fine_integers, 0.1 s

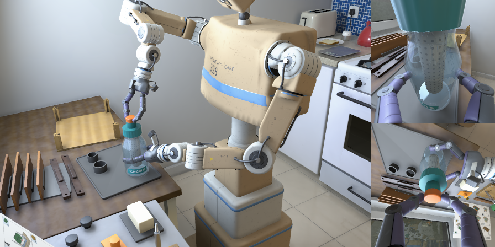R 422 -118 242, 44 14 -89, -30 95 0, 30, tips 0 -24 145, 0 22 146. L 423 -113 89, 40 -85 -34, -91 -42 0, 88, tips 0 53 145, 0 -51 146. Base. Camera 759 990 773, -40 -80 -45, -88 47 -4
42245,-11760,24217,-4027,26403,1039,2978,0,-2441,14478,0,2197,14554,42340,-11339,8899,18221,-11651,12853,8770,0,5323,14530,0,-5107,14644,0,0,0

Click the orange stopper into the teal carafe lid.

42297,-11784,24162,-4022,26410,1022,3655,0,-2841,14478,0,2597,14554,42354,-11327,8903,18218,-11639,12850,10551,0,6423,14530,0,-6307,14644,-3,-2,0
